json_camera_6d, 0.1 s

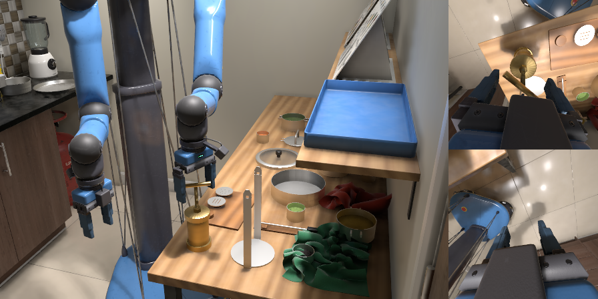R -331 201 1129, 2 91 41, -50 36 -79, 59. L -75 108 1143, 2 91 41, 70 -31 65, 94. Base. Camera 740, -2 -91 -41
{"right": {"position": [-0.331, 0.201, 1.129], "rotation": [0.866, 0.189, -0.462, -0.499, 0.364, -0.786], "gripper": 0.059}, "left": {"position": [-0.075, 0.108, 1.143], "rotation": [-0.716, -0.272, 0.644, 0.698, -0.306, 0.647], "gripper": 0.094}, "base": [0.000, 0.000, 0.000]}

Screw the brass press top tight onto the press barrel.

{"right": {"position": [-0.331, 0.201, 1.129], "rotation": [0.866, 0.189, -0.462, -0.499, 0.364, -0.786], "gripper": 0.059}, "left": {"position": [-0.076, 0.116, 1.147], "rotation": [-0.952, -0.107, 0.288, 0.307, -0.394, 0.866], "gripper": 0.094}, "base": [0.000, 0.000, 0.000]}
